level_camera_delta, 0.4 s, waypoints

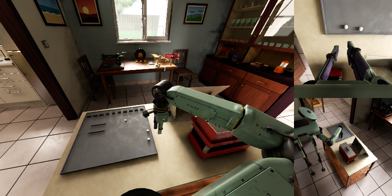R 65 450 343, 1 100 0, -19 0 98, 25. Base. Camera 572, 0 58 82, 100 0 0

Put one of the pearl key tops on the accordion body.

R448556501500500501500 B500500500
